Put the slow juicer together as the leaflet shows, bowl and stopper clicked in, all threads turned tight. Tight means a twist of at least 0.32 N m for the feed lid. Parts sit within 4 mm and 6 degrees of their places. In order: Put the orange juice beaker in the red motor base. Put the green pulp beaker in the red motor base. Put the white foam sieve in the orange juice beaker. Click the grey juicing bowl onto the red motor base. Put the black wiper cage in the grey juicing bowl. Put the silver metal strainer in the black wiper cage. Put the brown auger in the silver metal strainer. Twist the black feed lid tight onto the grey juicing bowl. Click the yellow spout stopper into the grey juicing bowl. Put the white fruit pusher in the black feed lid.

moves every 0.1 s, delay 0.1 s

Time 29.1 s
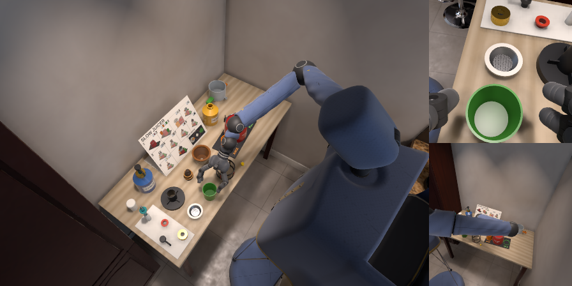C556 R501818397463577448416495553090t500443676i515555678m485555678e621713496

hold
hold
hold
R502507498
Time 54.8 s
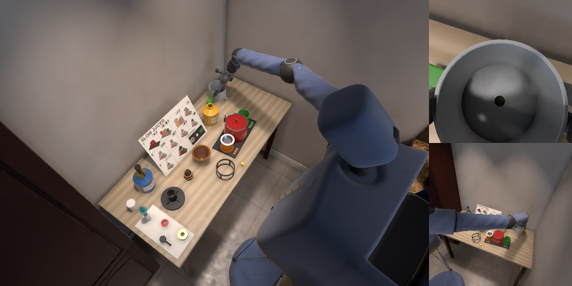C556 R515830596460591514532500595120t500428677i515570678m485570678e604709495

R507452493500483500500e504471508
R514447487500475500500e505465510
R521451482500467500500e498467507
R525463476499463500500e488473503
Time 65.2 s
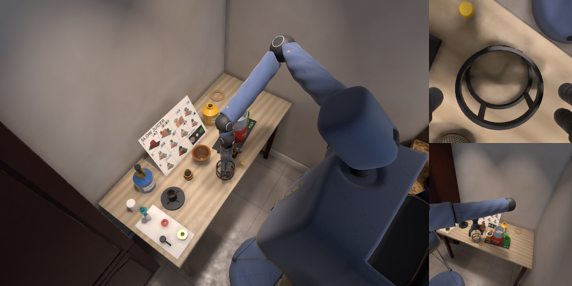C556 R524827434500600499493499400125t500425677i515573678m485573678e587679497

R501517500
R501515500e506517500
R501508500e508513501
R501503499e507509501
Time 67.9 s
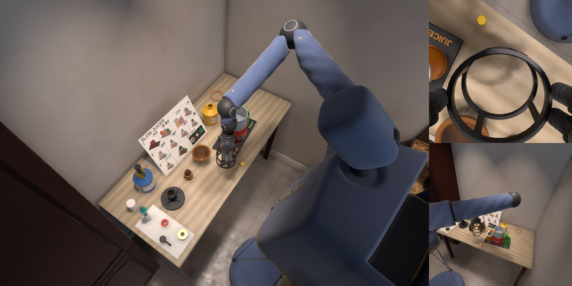C556 R525798438499600500493500400108t500432677i515563678m485563678e597661500

R509451536e541465505
R511460544e547475505
R512467549e547483504
R514477554e544487502
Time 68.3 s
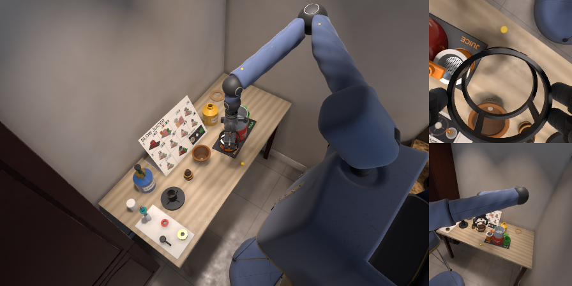C556 R529778452499600499493499400108t500432677i515563678m485563678e613646502

R514483556
R515488558
R515490558501500500500
R515492557e529498499
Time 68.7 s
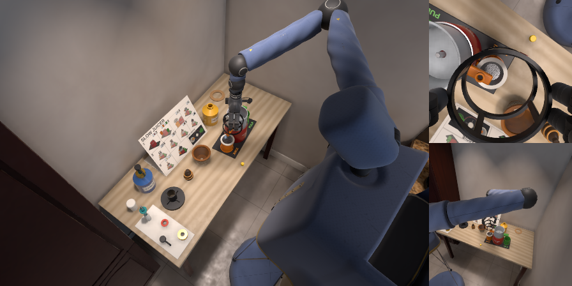C556 R535770476499600499493499400108t500432677i515563678m485563678e631643503

R514492554
R511496544
R509504533
R506513520
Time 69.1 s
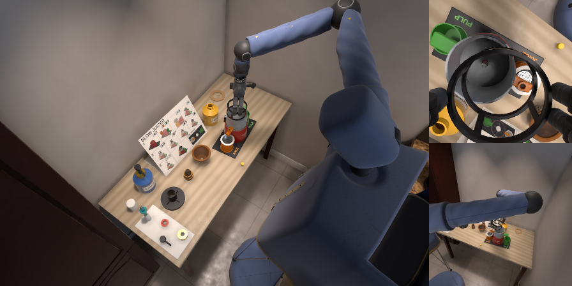C556 R541768499499600498493498400108t500432677i515563678m485563678e642642502

R503518509
R501512502
R500503499
hold
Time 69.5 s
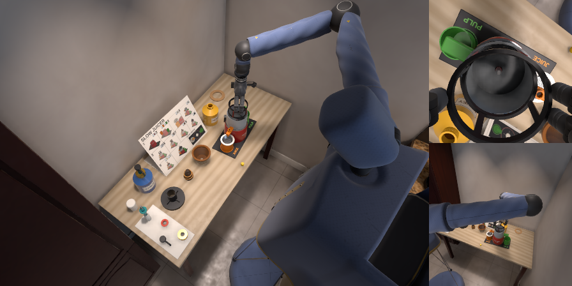C556 R543774505500600499493499400108t500432677i515563678m485563678e643646503

hold
R500505498501500499500
R500512499e490504501
R500518499
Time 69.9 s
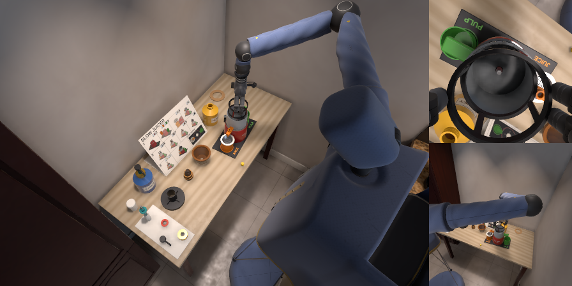C556 R543774505499600499493499400108t500432677i515563678m485563678e642646503

R500518498
R501519497
R500518498
R500518498
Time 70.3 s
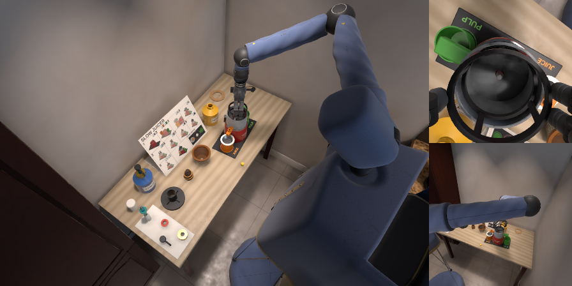C556 R543783505501600500493500400108t500432677i515563678m485563678e640649504

R500516499
R501510498
hold
R500498498
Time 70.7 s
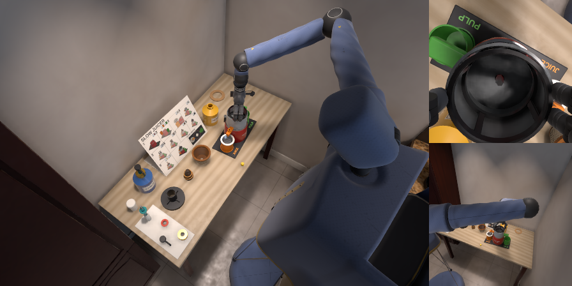C556 R543791505501600500493500400108t500432677i515563678m485563678e638653504

hold
Rt500504500i500497500m500497500
Rt500501500i500499500m500499500
Rt500499500i500501500m500501500
Rt500498500i500502500m500502500
Rt500497500i500504500m500504500
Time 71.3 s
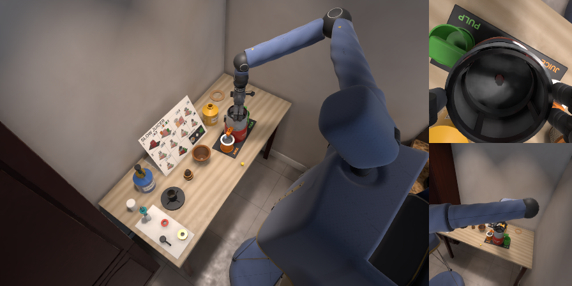C556 R543790505500600500493500400110t500431676i515563678m485564678e638653504

Rt500496500i500505500m500505500
R500498499t500496500i500506500m500506500
Rt500498500
hold
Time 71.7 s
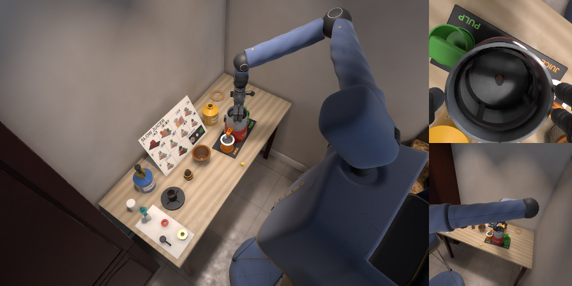C556 R543790505500600500493500400119t500427676i515568678m485569678e638653504

Rt500501500
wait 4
R499487498e497492499
R496477498t500496500i500504500m500504500e499489499
R488480497501499500500e491491499
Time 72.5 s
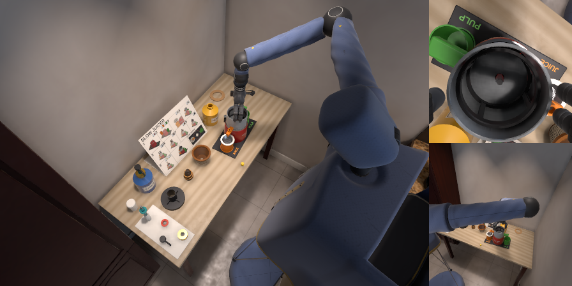C556 R543787505500600500493500400121t500427676i515571678m485571678e638652504

R480493495502498501500e482499500
R465507491507497505500
R454517487513496510500i500501500
R450526480518495515500
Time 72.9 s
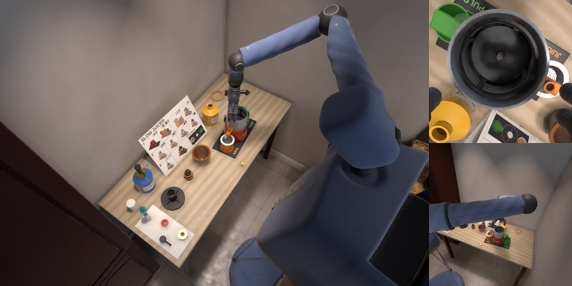C556 R532787503496600507496507400128t500424676i515574678m485574678e632650504

R449528474520494518500e477525501
R452528468515494516500e471527500
R454528463508494510500e462529498
R456529458498493501500e450523494
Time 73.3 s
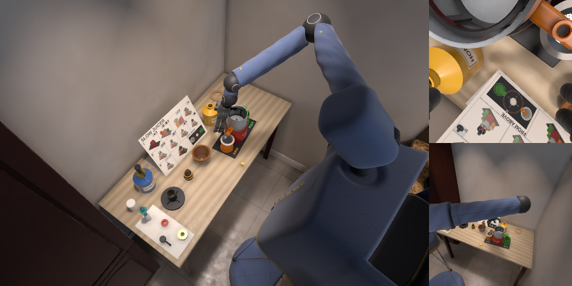C556 R513797495476593527500528404129t500423676i515575678m485575678e619659504

R459528455489493492500
R464526453484493485500
R470525450483494481500
R477522452487495484500e435516477
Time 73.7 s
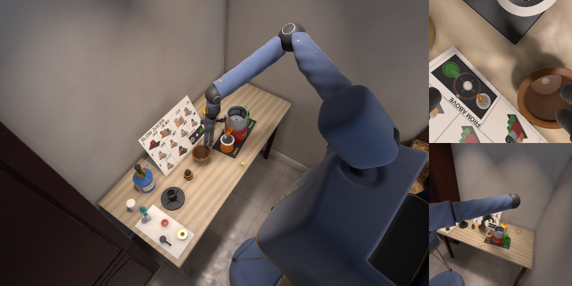C556 R495809477483598514512516402129t500423676i515575678m485575678e594667500

R483519455492496489500e449517479
R490518467496497495500e470518486
R496520479e485519492
R499512493
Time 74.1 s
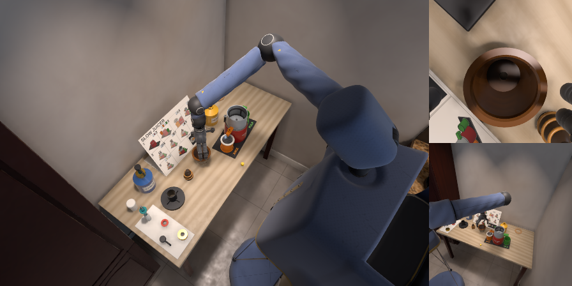C556 R488820459500600499519499402129t500423676i515575678m485575678e573673492

R500505497
R499499499
hold
R499499498
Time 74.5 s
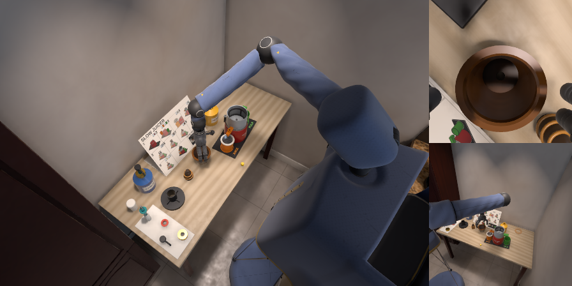C556 R487823458500600499519499402129t500423676i515575678m485575678e571676491

R500505498
R501512499
R501516499
R501515499
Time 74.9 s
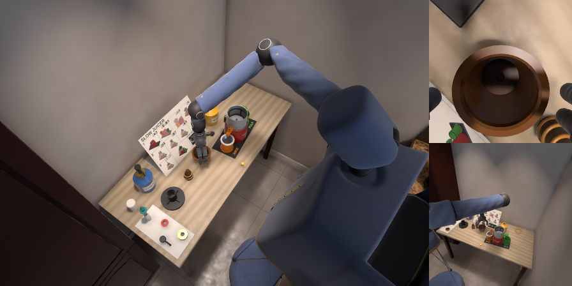C556 R487825458500600499519499402129t500423676i515575678m485575678e571678490

R501509498
hold
hold
R500498499t500504500i500497500m500496500
Rt500513500i500489500m500488500
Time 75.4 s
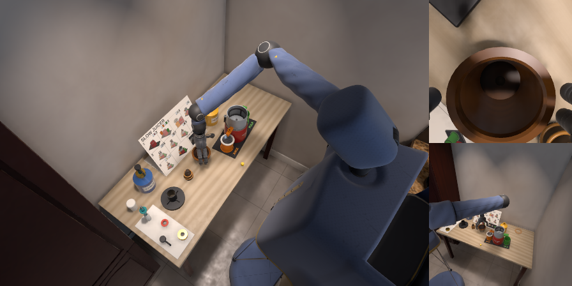C556 R488830458500600499519499402129t500423676i515575678m485575678e570681490

Ri500488500m500487500
Rt500509500i500490500m500494500
Rt500495500i500500501m500499500
Rt500499502i500498501m500497501
Rt500503502i500496501m500494501
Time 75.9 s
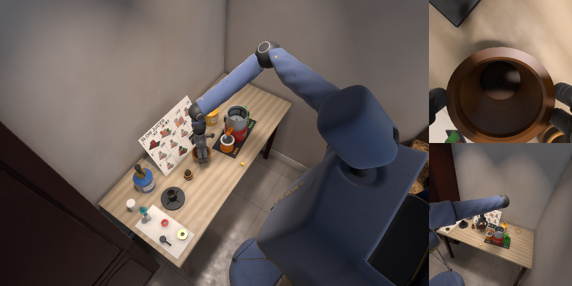C556 R488830458500600499519499402112t500432676i515566678m485566678e570681490

Rt500506501i500494500m500493501
Rt500508500i500492500m500491500
Rt500508500
Rt500509500
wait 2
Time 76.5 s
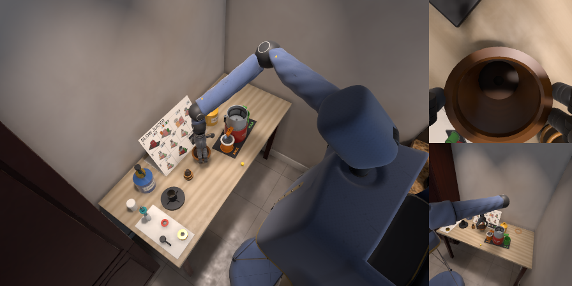C556 R488830458500600499519499402110t500430677i515564678m485563678e570681490

R500485499
R500470499
R499453499e505471505
R501445499e506463505
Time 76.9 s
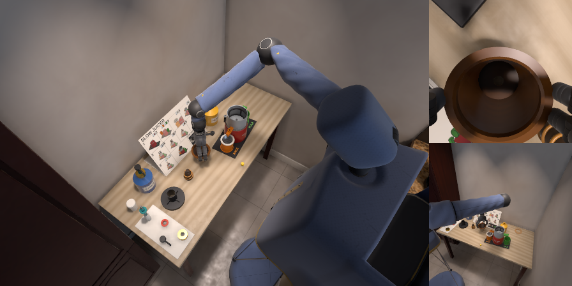C556 R487822458499600499519499402110t500430677i515564678m485563678e572678491

R502438501
R504436503
R509439507
R514440512e525462507
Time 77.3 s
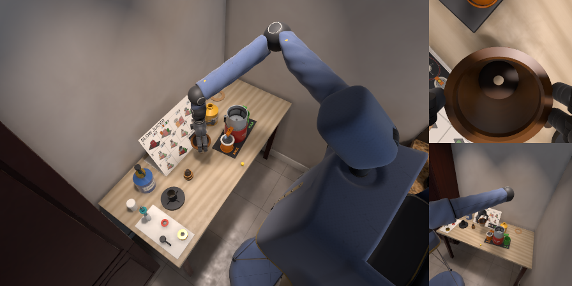C556 R489797459499600499519500402110t500430677i515564678m485563678e577661494

R522445518
R529450524
R536460530500500499500
R541468534e549481510
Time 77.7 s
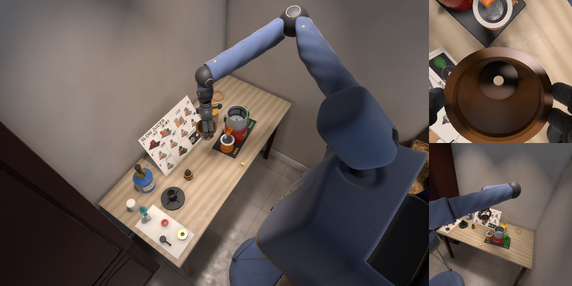C556 R499775468499600499519500402110t500430677i515564678m485563678e591647497

R543477536e551486509
R544482538e553492508
R547489538e552497506
R547490539e552498504
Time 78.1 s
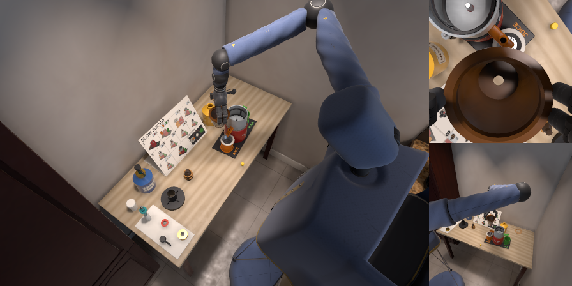C556 R518767483499600499519499402110t500430677i515564678m485563678e614640501

R545491538e549499502
R543492536
R536496529
R527503522
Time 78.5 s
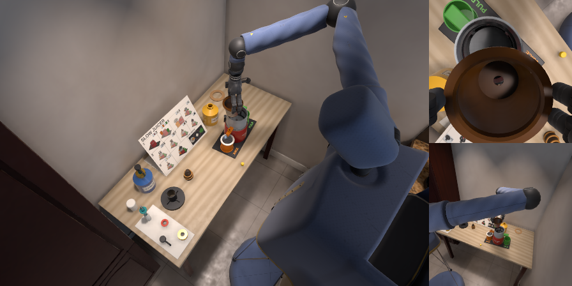C556 R537764499499600499519499402110t500430677i515564678m485563678e636639502

R516512513
R508518505
R503513501
hold
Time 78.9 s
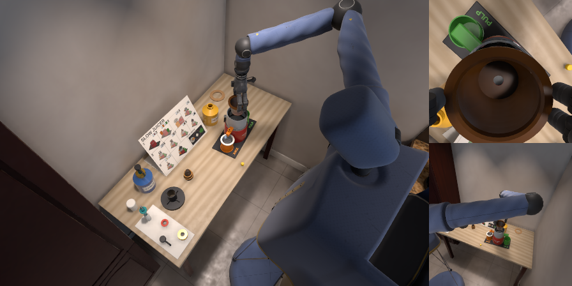C556 R543769505500600499519499402110t500430677i515564678m485563678e643643502

hold
hold
hold
R500508498e497504501
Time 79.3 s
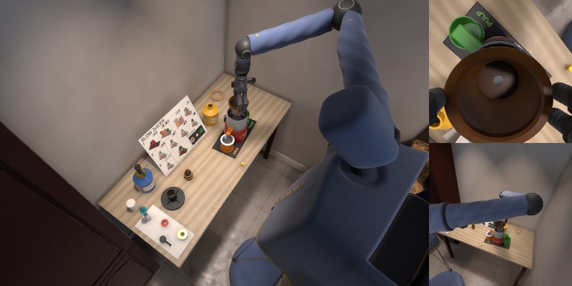C556 R543770505500600499519499402110t500430677i515564678m485563678e643644502

R500519499499500500500e496509502
R500524499e497513503
R500524499e498514503
R500523498500500501500e497514502
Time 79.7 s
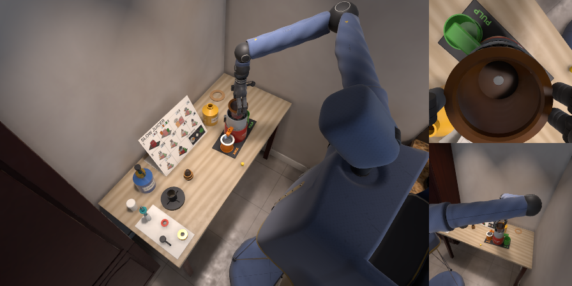C556 R543778505500600498519498402110t500430677i515564678m485563678e642646503

R501522498e495512501
R501520497e494511501
R500517498e496512502
R500510498
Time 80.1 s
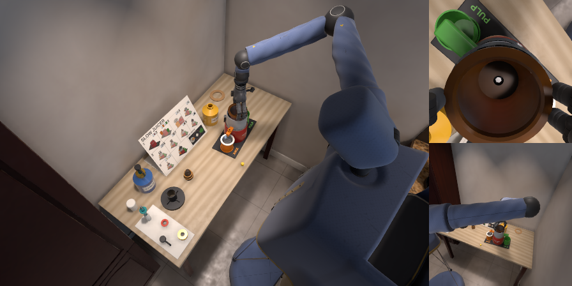C556 R543788505499600498519498402110t500430677i515564678m485563678e639651504

hold
hold
R500498498
Rt500507501i500495500m500495500
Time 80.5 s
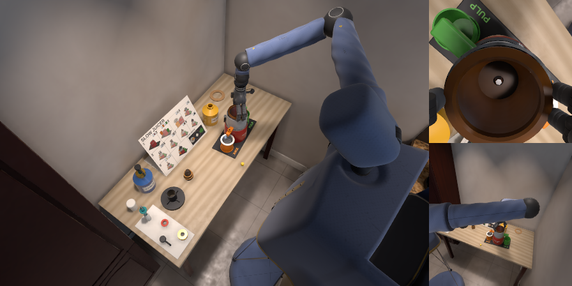C556 R543790505499600498519498402110t500430677i515564678m485563678e639653504

Rt500502500i500498500m500498500
Rt500499500i500501500m500501500
Rt500498500i500502500m500502500
Rt500497500i500504500m500503500
Rt500496500i500505500m500505500
Rt500496500i500507500m500508500
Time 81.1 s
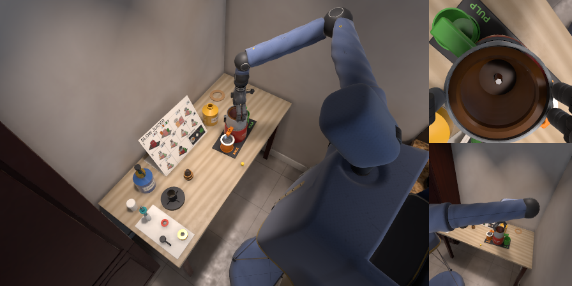C556 R543790505499600498519498402115t500428676i515566678m485565678e639653504

Rt500499500
hold
hold
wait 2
R499484498
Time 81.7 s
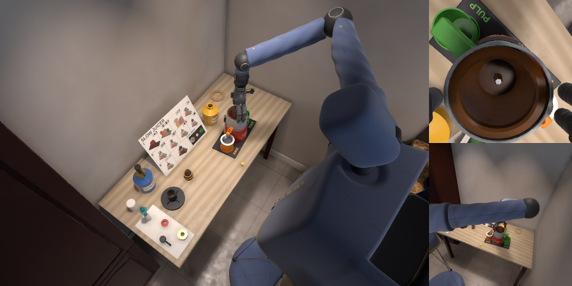C556 R543790505499600498519498402125t500425676i515572678m485573678e639653504

R498470497500499500500t500508500i500497499m500495500
R493466492t500516500i500489499m500488500
R488473485502499501500t500513500i500489500m500487500
R479486476505498503500i500487500m500488500e487492499
